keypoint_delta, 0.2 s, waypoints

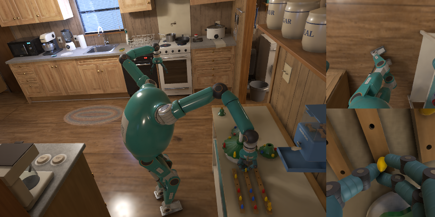R 362 959 819, 0 100 0, -93 0 37, 0, tips 0 -9 144, 12 13 147, -12 1 144. L -124 730 1826, 0 100 0, 99 0 -15, 126, tips 0 75 145, 12 -74 147, -12 -74 147. Base. Camera 1000, -6 53 85, 99 12 0

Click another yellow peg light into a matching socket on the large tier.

R499487501499500499499500499t500520488i500478489m500488493 B500500500
